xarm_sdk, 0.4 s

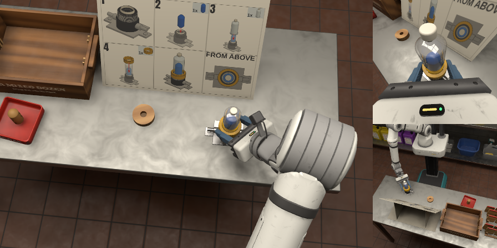R 593 -49 55, 59 53 -61, 66 -75 0, 57. Camera 139 58 1192, 37 0 -93, 2 -100 0
arm.set_servo_cartesian([592.9, -49.5, 55.0, 180.0, -52.5, 41.6])
arm.set_gripper_position(444)

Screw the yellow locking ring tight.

arm.set_servo_cartesian([594.5, -49.8, 54.8, 180.2, -51.8, 6.2])
arm.set_gripper_position(406)
